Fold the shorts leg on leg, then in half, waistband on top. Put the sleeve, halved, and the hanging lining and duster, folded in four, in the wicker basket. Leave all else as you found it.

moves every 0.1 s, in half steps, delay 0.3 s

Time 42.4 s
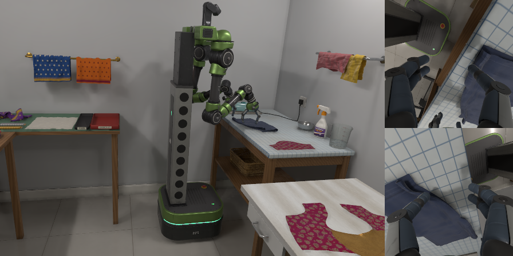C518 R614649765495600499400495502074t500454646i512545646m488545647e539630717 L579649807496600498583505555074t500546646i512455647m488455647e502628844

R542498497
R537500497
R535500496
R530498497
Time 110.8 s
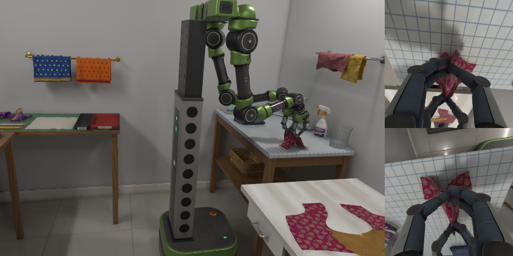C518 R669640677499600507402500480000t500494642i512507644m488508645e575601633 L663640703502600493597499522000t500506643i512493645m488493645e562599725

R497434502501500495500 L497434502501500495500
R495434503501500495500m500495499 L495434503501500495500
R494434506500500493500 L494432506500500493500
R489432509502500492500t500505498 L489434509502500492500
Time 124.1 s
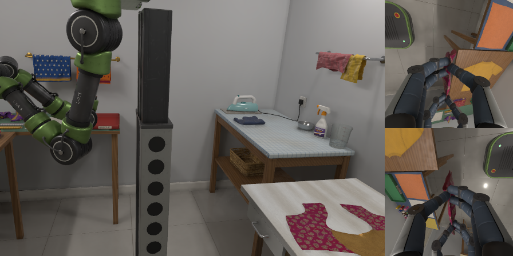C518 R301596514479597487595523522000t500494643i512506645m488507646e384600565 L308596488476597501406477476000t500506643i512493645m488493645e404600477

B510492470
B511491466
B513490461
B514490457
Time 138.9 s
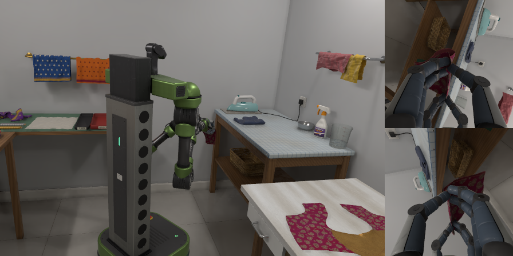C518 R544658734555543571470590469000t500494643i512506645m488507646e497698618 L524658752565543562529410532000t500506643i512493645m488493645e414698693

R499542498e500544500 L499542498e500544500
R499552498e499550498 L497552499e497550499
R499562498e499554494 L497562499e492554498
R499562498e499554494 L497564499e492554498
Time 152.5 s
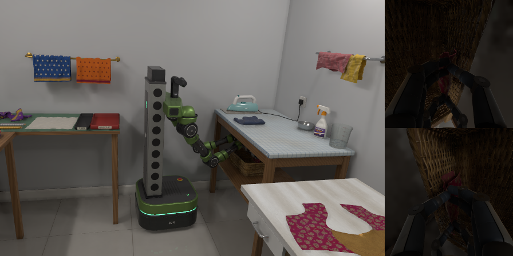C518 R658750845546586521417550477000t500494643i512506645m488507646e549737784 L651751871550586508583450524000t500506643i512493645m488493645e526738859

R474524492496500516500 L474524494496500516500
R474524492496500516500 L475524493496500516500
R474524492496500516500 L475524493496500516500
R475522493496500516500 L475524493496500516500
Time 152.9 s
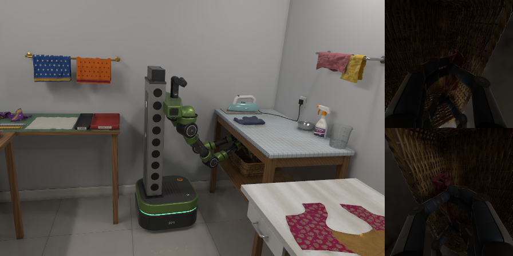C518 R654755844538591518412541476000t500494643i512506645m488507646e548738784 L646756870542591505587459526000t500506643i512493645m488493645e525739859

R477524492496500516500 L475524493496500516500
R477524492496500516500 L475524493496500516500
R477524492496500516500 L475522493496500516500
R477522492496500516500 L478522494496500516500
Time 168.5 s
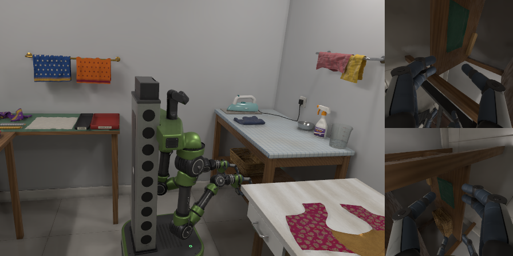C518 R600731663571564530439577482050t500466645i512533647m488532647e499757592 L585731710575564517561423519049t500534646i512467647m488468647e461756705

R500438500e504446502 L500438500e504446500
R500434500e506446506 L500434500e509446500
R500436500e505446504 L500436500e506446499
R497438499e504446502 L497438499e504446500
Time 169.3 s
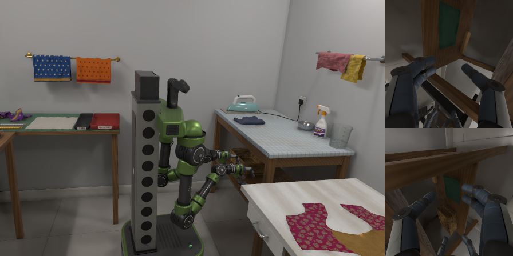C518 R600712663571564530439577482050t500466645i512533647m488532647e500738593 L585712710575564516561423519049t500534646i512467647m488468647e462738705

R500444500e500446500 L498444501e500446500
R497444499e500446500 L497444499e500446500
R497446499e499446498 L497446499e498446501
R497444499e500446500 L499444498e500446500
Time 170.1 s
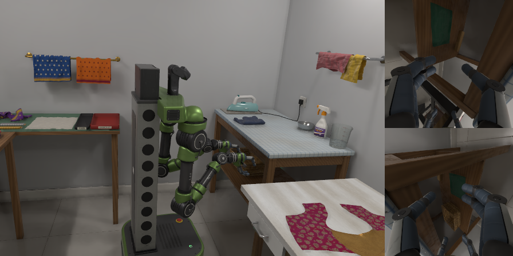C518 R600694663571564530439577482050t500466645i512533647m488532647e500720593 L585694710575564517561423519049t500534646i512467647m488468647e462720705

R497444499e500446500 L497444499e500446500
R497446499e499446498 L497446499e498446501
R499444498e500446500 L497444499e500446500
R500444500e500446500 L499444498e500446500
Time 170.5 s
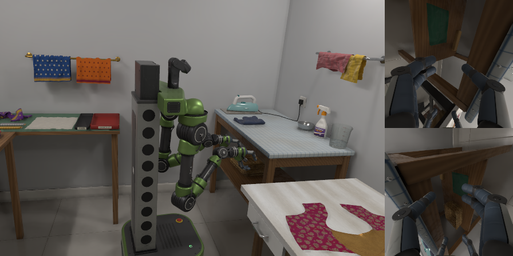C518 R600686663571564530439577482050t500466645i512533647m488532647e500713593 L585686710575564517561423519049t500534646i512467647m488468647e462713705

R500446500e500446500 L499446498e500446500
R497444499e500446500 L499444498e502446499
R497446499e500446500 L498446501e500446500
R497446499e499446498 L498446501e500446500
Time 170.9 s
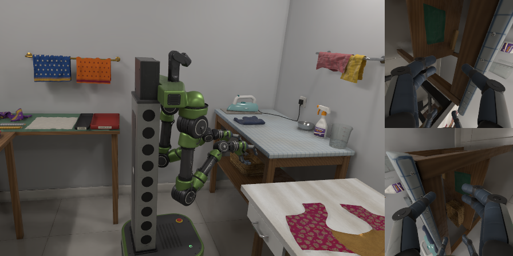C518 R600676663571564530439577482050t500466645i512533647m488532647e500702593 L585676710575564517561423519049t500534646i512467647m488468647e462702705

R497446499e500446500 L498446501e500446500
R497448499e499446498 L497446499e498446501
R497446499e500446500 L497446499e500446500
R500446500e500446500 L497446499e500446500
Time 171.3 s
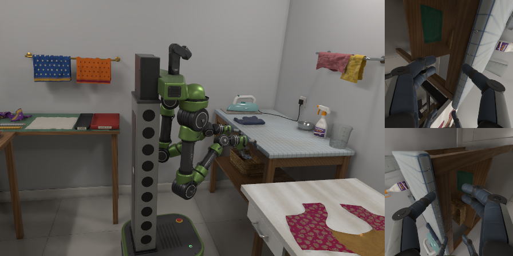C518 R600668663571564530439577482050t500466645i512533647m488532647e500695593 L585668710575564517561423519049t500534646i512467647m488468647e462695705

R500446500e500446500 L499446498e500446500
R500444500e500446500 L499444498e500446500
R497442499e500446500 L499444498e500446500
R497444499e500446500 L497444499e500446500
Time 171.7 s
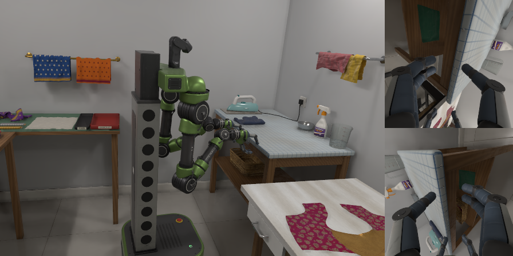C518 R600658663571564530439577482050t500466645i512533647m488532647e500684593 L585658710575564517561423519049t500534646i512467647m488468647e462684705

R497446499e499446498 L497446499e500446500
R497444499e500446500 L497444499e500446500
R497444499e500446500 L498444501e500446500
R497444499e500446500 L498444501e500446500
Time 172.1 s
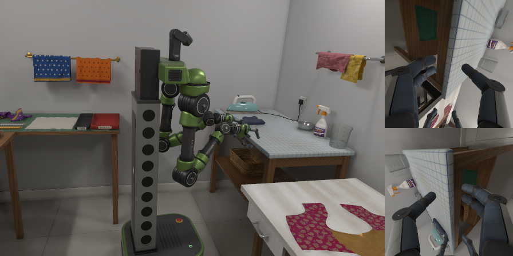C518 R600650663571564530439577482050t500466645i512533647m488532647e500677593 L585650710575564517561423519049t500534646i512467647m488468647e462677705

R499448498e499446498 L498448501e498446501
R499454498e495446496 L497454499e494446501
R499462498e493450492 L497462499e491450500
R497472499e494462494 L499470498e494462501
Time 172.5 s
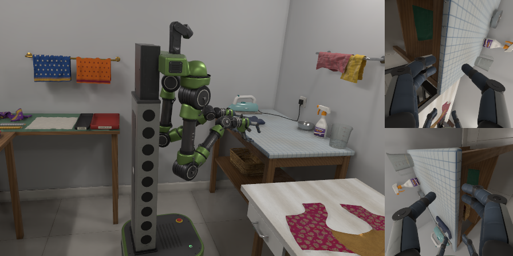C518 R600640663571564530439577482050t500466645i512533647m488532647e500666593 L585640710575564517561423519049t500534646i512467647m488468647e462666705

R497480499e498476497 L499480498e497476499
L499488498
hold
hold
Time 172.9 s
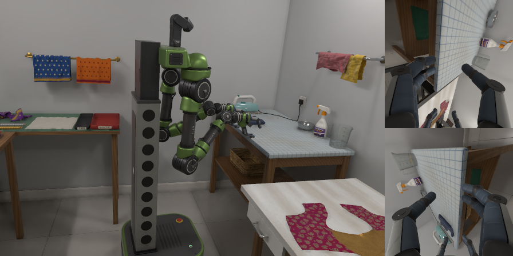C518 R600634663571564530439577482050t500466645i512533647m488532647e499659592 L585634710575564517561423519049t500534646i512467647m488468647e461659705

hold
hold
R497492499 L497492499
R497486499e500486500 L497484499e500486500
R498474501e500474500 L497474499e498474501
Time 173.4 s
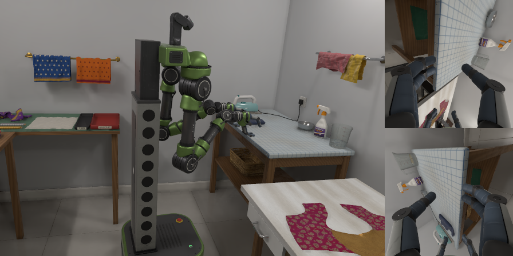C518 R600633663571564530439577482050t500466645i512533647m488532647e499659592 L585634710575564517561423519049t500534646i512467647m488468647e461658705

R498462501e499460498 L497462499e498460501
R497452499e500452500 L497454499e500452500
R497442499e502448503 L497442499e504448500
R497432499e506448506 L497432499e511448499
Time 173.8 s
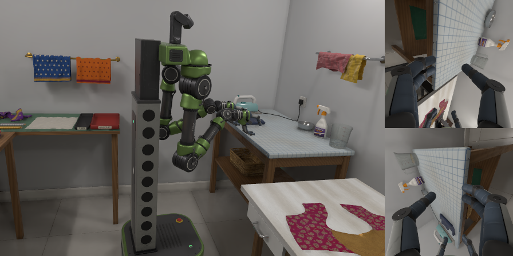C518 R600630663571564530439577482050t500466645i512533647m488532647e499655592 L585630710575564517561423519049t500534646i512467647m488468647e461655705

R499434498e506448506 L497434499e509448500
R499440498e504448502 L497440499e504448500
R499444498e501448502 L497444499e502448499
R497446499e499448498 L497446499e500448500
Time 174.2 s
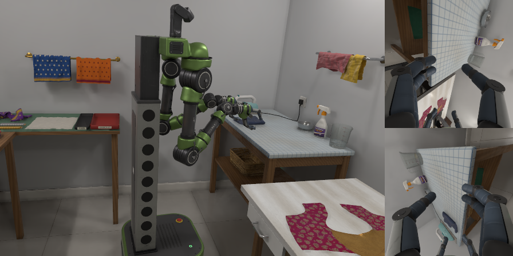C518 R600619663571564530439577482050t500466645i512533647m488532647e500647593 L585620710575564516561423519049t500534646i512467647m488468647e462647705

R497446499e500448500 L499446498e500448500
R497448499e499446498 L500448500e500446500
R497446499e500446500 L500446500e500446500
R497446499e499446498 L497446499e498446501
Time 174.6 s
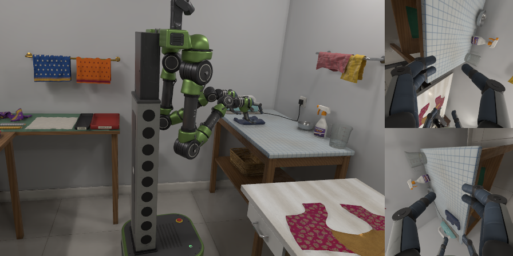C518 R600610663571564530439577482050t500466645i512533647m488532647e500638593 L585611710575564517561423519049t500534646i512467647m488468647e462638705

R497444499e500446500 L497444499e500446500
R497446499e500446500 L497446499e498446501
R497444499e500446500 L497444499e500446500
R497446499e500446500 L497446499e498446501
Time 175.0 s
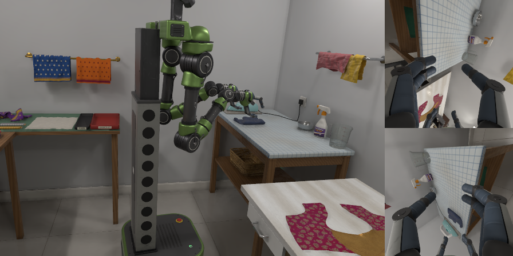C518 R600603663571564530439577482050t500466645i512533647m488532647e500631593 L585603710575564517561423519049t500534646i512467647m488468647e462631705

R497446499e500446500 L497444499e500446500
R497446499e500446500 L497446499e500446500
R497446499e500446500 L497446499e500446500
R497446499e500446500 L497446499e498446501
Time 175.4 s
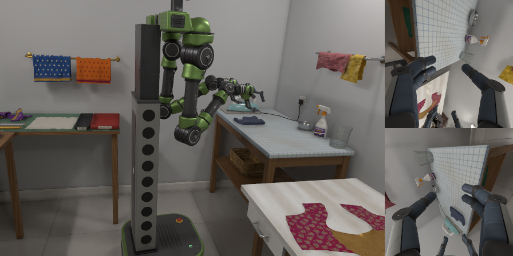C518 R600593663571564530439577482050t500466645i512533647m488532647e500620593 L585593710575564517561423519049t500534646i512467647m488468647e462620705

R497446499e500446500 L497446499e498446501
R497444499e500446500 L497444499e500446500
R497444499e500446500 L497444499e500446500
R497444499e500446500 L497444499e500446500
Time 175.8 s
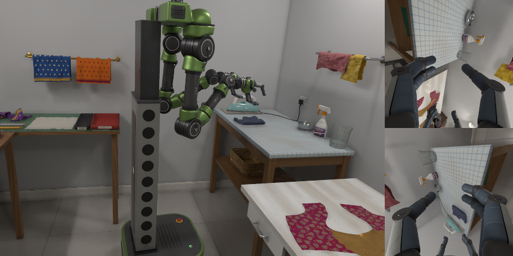C518 R600584663571564530439577482050t500466645i512533647m488532647e500611593 L585584710575564517561423519049t500534646i512467647m488468647e462611705

R499448498e499446498 L497448499e498446501
R499456498e495446496 L497456499e494446501
R497466499e494454494 L497466499e491454500
R497478499e495470496 L497478499e494470501
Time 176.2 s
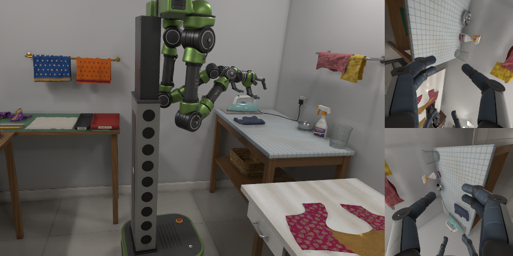C518 R600575663571564530439577482050t500466645i512533647m488532647e500602593 L585575710575564517561423519049t500534646i512467647m488468647e462602705

hold
hold
hold
B501500500
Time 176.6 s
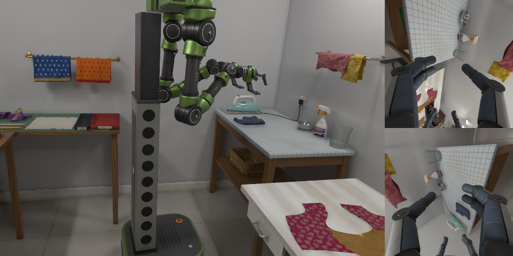C518 R600571663571564530439577482050t500466645i512533647m488532647e499596592 L585571710575564517561423519049t500534646i512467647m488468647e460596705

B506500500
B515500500
B525499500
B535499500
B544498499
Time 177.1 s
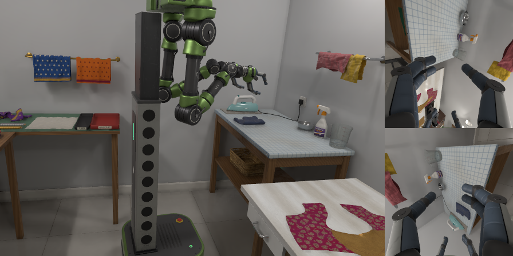C518 R601570663571563530439577482050t500466645i512533647m488532647e502596593 L586571711575564517561423519049t500534646i512467647m488468647e463596706

B551498499
B556498500
B558498500
B558498499
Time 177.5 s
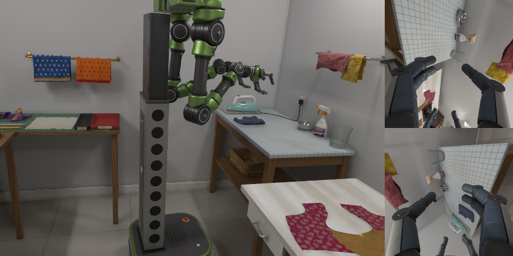C518 R617570667571563530439577482050t500466645i512533647m488532647e519596598 L602571715575564516561423519049t500534646i512467647m488468647e481596710

B556498499
B552498500
B546498500
B539499500
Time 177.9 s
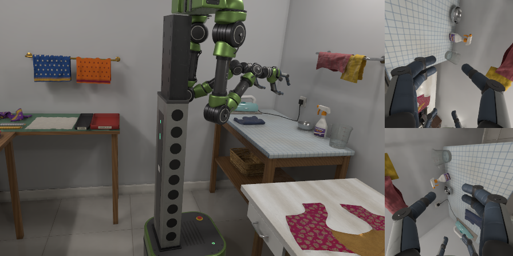C518 R642571674571564530439577483050t500466645i512533647m488532647e543596604 L627571721575564516561423519049t500534646i512467647m488468647e505596717

B531499500
B521499500
B510500500
hold
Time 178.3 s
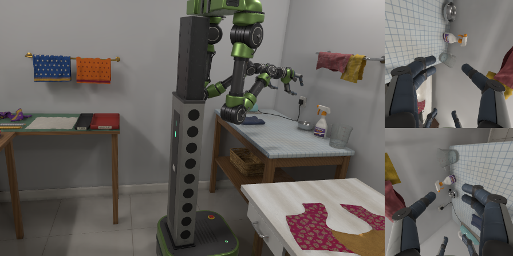C518 R660571679571564530438577483050t500466645i512533647m488532647e560596608 L646571726575564516561423519049t500534646i512467647m488468647e521596722

hold
hold
hold
hold
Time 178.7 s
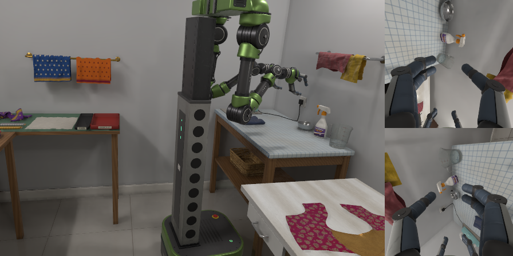C518 R664570680571564530439577483050t500466645i512533647m488532647e562596609 L649571727575564516561423519049t500534646i512467647m488468647e524596723

hold
hold
hold
hold
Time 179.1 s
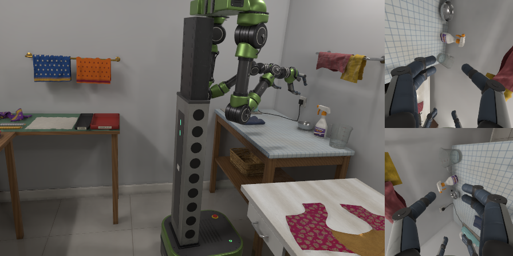C518 R664570680571564530439577483050t500466645i512533647m488532647e562596610 L649571728575564516561423519049t500534646i512467647m488468647e524596722

R497494499 L497494499
R503492501 L501492502
R506484503 L506484503
R508476507499500503500 L507474505499498503500
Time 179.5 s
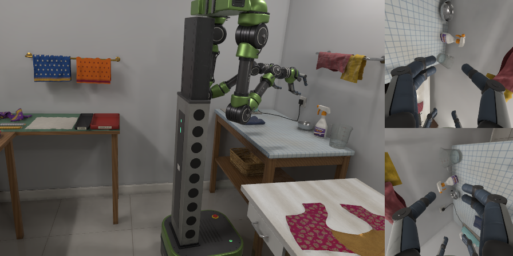C518 R663570680571564530439577483050t500466645i512533647m488532647e562596610 L649571728575564516561423519049t500534646i512467647m488468647e524596723

R511464507499502503500 L510462506
R517452509499502503500 L512452509498498504500
R520444511499502503500 L517444513498498504500
R525434516498502504500 L522436515496498505500
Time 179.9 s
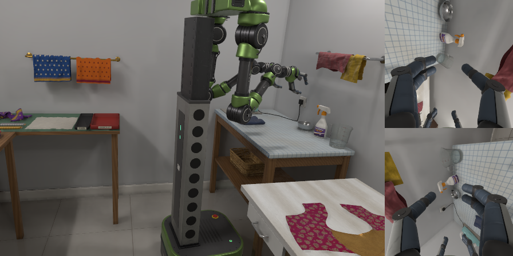C518 R664568681571564530438577482050t500466645i512533647m488532647e564596612 L650569728575564516561423519049t500534646i512467647m488468647e527596722

R531426519497504506500 L529426518496496505500
R535418521498504508500 L532418521497496506500
R540414526498504508500 L537412525496494509500
R543412526496504509500 L543410526494494510500
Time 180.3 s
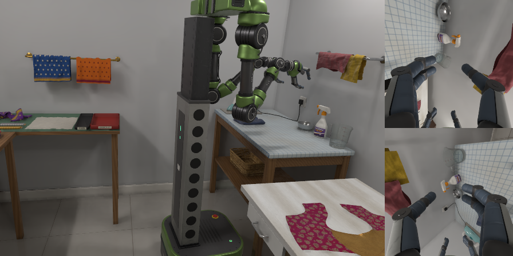C518 R669558683570566528436575483050t500466645i512533647m488532647e577596624 L653559730573566516563425521049t500534646i512467647m488468647e544596721

R546412529496506509500 L546410529494494510500
R548414528497506511500 L550414531494494510500
R549416530497506511500 L550416531494494510500
R550420531495506512500 L551420533493492511500
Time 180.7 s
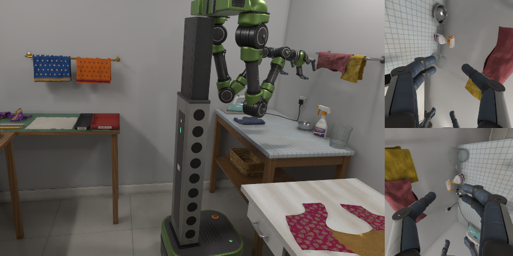C518 R676545687567570525432571483050t500466645i512533647m488532647e594589641 L660545735569570516566429526049t500534646i512467647m488468647e569591721

R553424532495508512500 L554424534493492511500
R553428532496508514500 L555426535493492511500
R556432533496508514500 L557430535493492511500
R556434533496506514500 L559434535494492513500
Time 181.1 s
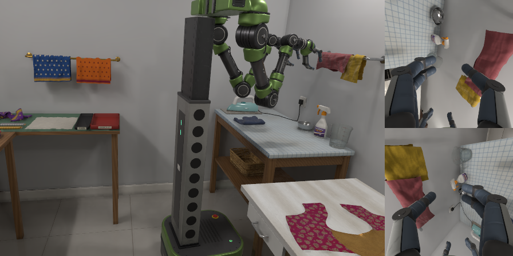C518 R685531693563575521427566484050t500466645i512533647m488532647e610577655 L669532741564575516569435531049t500534646i512467647m488468647e591579725

R558436536495504515500 L563436538495494515500
R561438539496502516500 L568438542493496516500
R565438541495502519500 L572438549492498518500
R569440544494502522500 L578440552493500520500
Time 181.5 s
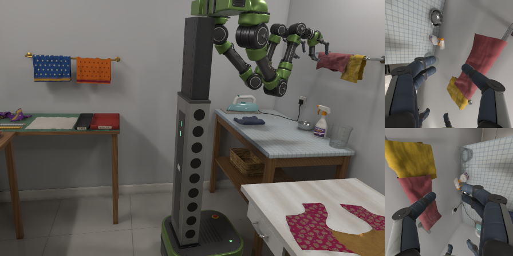C518 R694521699557580516421559485050t500466645i512533647m488532647e622562664 L679521747557581515572442537049t500534646i512467647m488468647e606565729

R571442547494500522500 L582442555494500522500
R571446547494500522500 L584446554494500522500
R570454545494500522500 L582454550494500522500
R568462539494500522500 L580462544493500520500
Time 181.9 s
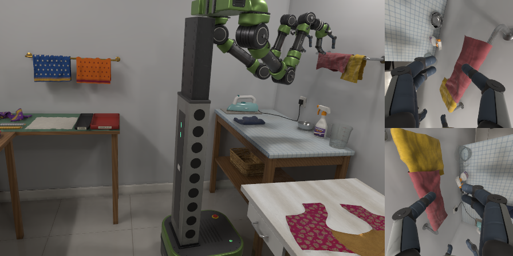C518 R705511706547587512414549484050t500466645i512533647m488532647e633544671 L692511755547587512578452540049t500534646i512467647m488468647e618547736

R566474531495500519500 L575474535494500517500
R564486523496498516500 L569486528496500516500
R558500517496498514500 L561500518496500514500
R552510514498496513500 L555510515498502513500
